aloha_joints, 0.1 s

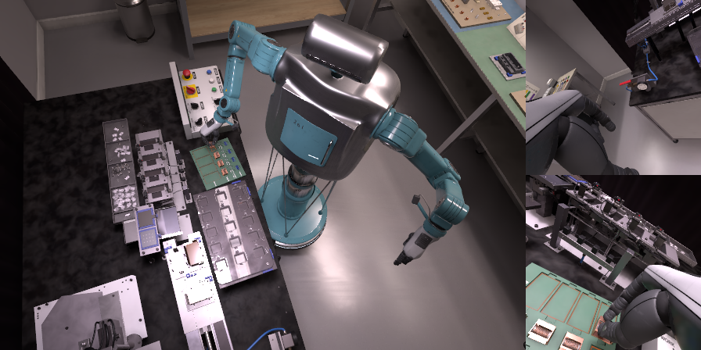R joints -54 49 -3 118 -22 -40 105, 195 -402 267, 13 16 -98, 78 -62 0, 0, tips 15 37 124, 16 56 126, 7 44 68. L joints -29 40 61 136 68 -92 1, 265 465 555, 0 0 -100, -100 -1 0, 39, tips 15 -10 124, 15 -84 125, 6 -44 74. Torso joints 450. Base. Camera 783 209 1634, -39 -22 -89, -58 81 6
[-0.500, 0.704, 1.060, 2.376, 1.187, -1.605, 0.014, 0.41, 0.015, -0.010, 0.124, 0.015, -0.084, 0.125, 0.006, -0.044, 0.074, -0.935, 0.847, -0.047, 2.058, -0.379, -0.692, 1.833, 0.00, 0.015, 0.037, 0.124, 0.016, 0.056, 0.126, 0.007, 0.044, 0.068, 0.450, 0.000, 0.000, 0.000]

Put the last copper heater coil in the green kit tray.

[-0.499, 0.706, 1.060, 2.376, 1.187, -1.605, 0.015, 0.41, 0.014, -0.009, 0.124, 0.015, -0.083, 0.125, 0.006, -0.044, 0.074, -0.957, 0.828, -0.040, 1.943, -0.475, -0.514, 1.849, 0.00, 0.016, 0.043, 0.122, 0.017, 0.050, 0.124, 0.007, 0.044, 0.066, 0.449, 0.000, 0.000, 0.000]
